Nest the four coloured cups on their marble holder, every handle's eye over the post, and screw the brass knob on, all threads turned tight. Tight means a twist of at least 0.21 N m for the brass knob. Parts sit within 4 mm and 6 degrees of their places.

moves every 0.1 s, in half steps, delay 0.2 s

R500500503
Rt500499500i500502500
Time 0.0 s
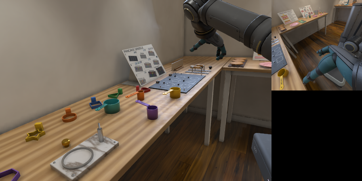C519 R563525415486567573595529491081t513490603i518589604m503590605e583524324

Rt500493497i500508496m500505498
Rt500486493i500514492m500512493
Rt499484489i500521486m500517488
Rt500486489i500515489m500512491
Rt500492492i500511491m500510492
Ri500507493
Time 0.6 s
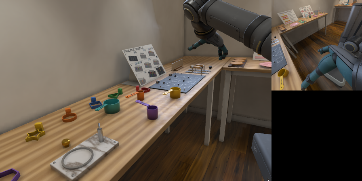C519 R563525415486567573595529491081t512477597i518600599m503601599e583524324

Ri500506494
Ri500504495
Ri500503496
hold
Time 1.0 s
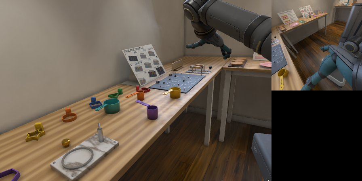C519 R563525415486567573595529491081t512470589i517610592m503610591e583524324

B502501499
B508505495
Ri501502497 B518512488
Ri501502497 B529518482
Ri501502497 B538524476
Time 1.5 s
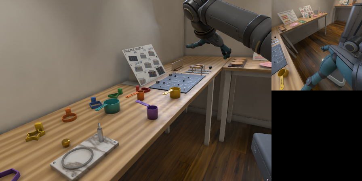C519 R563525415486567573595529491081t512469589i517610592m503610591e581524324

Ri500502497 B545528471
Ri500502496 B551532467
B556534465
B558535464
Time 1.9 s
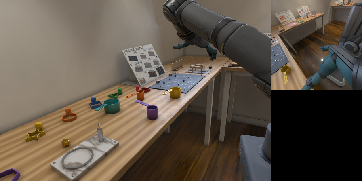C519 R549525416491567574594529484081t512469589i518610592m503610591e562524324

Ri500499500 B557535464
B555533465
B551531468
B544527472
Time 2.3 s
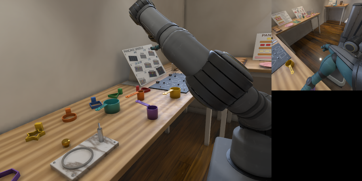C519 R528525420499567574592529475081t512469589i518611589m503610591e532524327

B536523477
R504498501 B527517483
B517511489
hold
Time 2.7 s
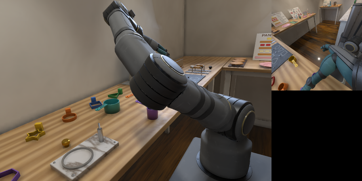C519 R512525425506567574590529467081t512469589i518610590m503610591e508524332

hold
hold
hold
hold
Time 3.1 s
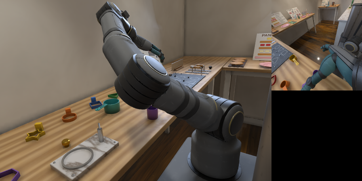C519 R509525426507567574589529465081t512469589i518610590m503610591e502524333

hold
hold
R500494503
R500482503e500484500
R500466503e500466500
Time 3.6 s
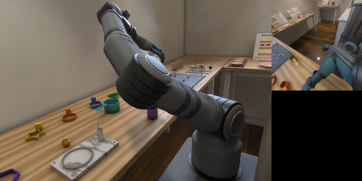C519 R509525426507567574589529465081t512469589i518610590m503610591e502524333

R502448501e500450500
R502436501e500442503
R502436501e500440503
R500440503e502442501
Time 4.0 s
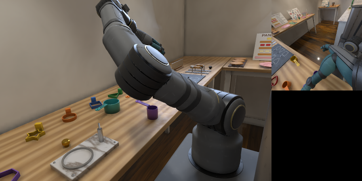C519 R509519426507567574589529465081t512469589i518610590m503610591e503520333

R500446503e500446500
R499446502e500446500
R500448503e500446500
R500458503e499450494
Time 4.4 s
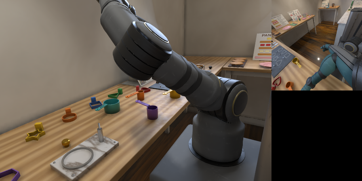C519 R509508426507567574589529465081t512469589i518610590m503610591e503510334

R500474503e499466494
hold
hold
hold
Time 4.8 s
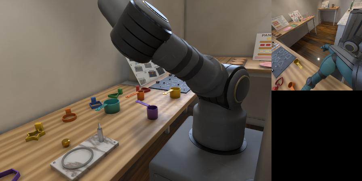C519 R509502426507567574589529465081t512469589i518610590m503610591e503502333

hold
R502496501
R500490500502498504500
R499480494504494508500
R497470490505490514500e527476485
R500458487505486519500e540464480
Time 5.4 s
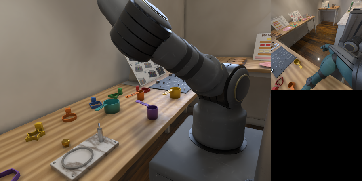C519 R509501426507567574589530466081t512469589i518610590m503610591e503501333

R501448486506484525500e553454477
R508438486507482530500e564450478
R514434488505480536500e576444483
R521434496504480541500e588440489
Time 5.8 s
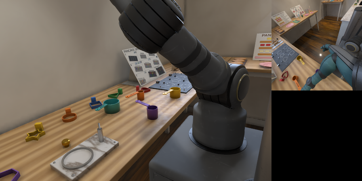C519 R508495423495564577588540473081t512469589i518610590m503610591e508496330

R526438505500480546500e598436499
R534448518496480548500e606436513
R539464535491480548500e611438529
R537484553485482546500e610442551
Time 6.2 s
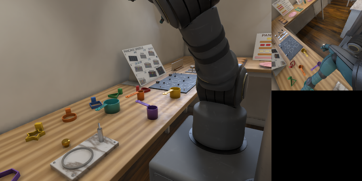C519 R509485422475559577581557483081t512469589i518610590m503610591e522486327

R530508573479484541500e604446572
R518536589472486537500e590454593
R501566601467488530500e572464610
R483596605463490522500e548476625
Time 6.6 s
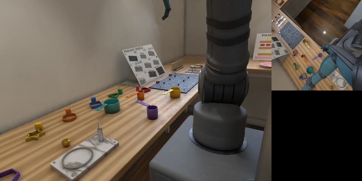C519 R515479428448552568561578487081t512469589i518610590m503611591e541476334

R461626604460492513500e522488633
R441652594459494501500
R425674579461494488500e462514629
R414686560465494476500e435526619
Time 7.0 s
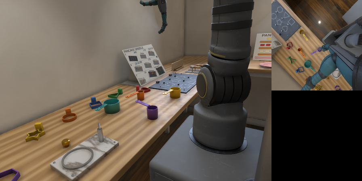C519 R514493445436556553550582473081t512469589i518610590m503611591e551471355

R408692538473492467500e409538599
R408690518481490458500e391548578
R416682501489486452500e378556551
R422666491500484447500e371564525
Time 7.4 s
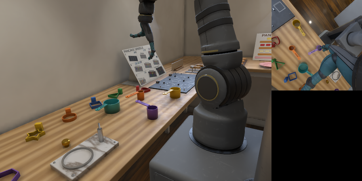C519 R501524456441572536559569459081t512469589i518610590m503611591e542474376

R429646481508482446500e369570501
R434624478517480445500e373574476
R439598474524476448500e383574456
R441576475529474452500e395576440
